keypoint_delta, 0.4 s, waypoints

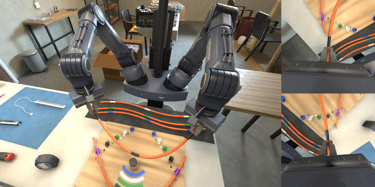R -205 437 364, 0 100 0, -80 0 -60, 8. L 198 437 265, 0 100 0, -62 0 78, 8. Base. Camera 599, -1 68 73, 100 1 0

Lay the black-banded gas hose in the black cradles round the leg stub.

R536539447496500486502500513 L446540469500500489498500510 B500500500
